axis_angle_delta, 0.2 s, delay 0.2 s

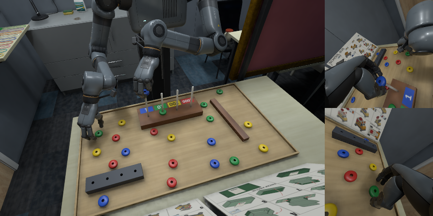R 469 -396 36, -1 0 -100, 83 -56 -1, 48, tips 17 15 124, 26 79 124, 6 79 125, -13 40 66. L 455 -160 193, 1 0 -100, -80 60 -1, 29, tips 17 -23 124, 25 -68 125, 6 -67 125, -14 -43 56. Base. Camera 979 -208 631, -68 15 -72, 26 96 -4

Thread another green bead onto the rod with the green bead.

right position: -0.1 0.2 -1.3; rotation: -1.00 0.02 0.01 0.5; gripper: 3.7; thumb: 0.0 0.6 0.0; index: 0.0 -0.5 0.0; middle: 0.0 -0.6 0.0; ring: 0.0 0.0 0.0
left position: 0.1 -0.1 -1.7; rotation: -0.27 0.25 -0.93 0.1; gripper: 1.4; thumb: 0.1 -1.4 -0.3; index: -0.1 0.7 -0.2; middle: 0.0 0.7 -0.2; ring: 0.0 0.0 0.0
base: 0.0 0.0 0.0
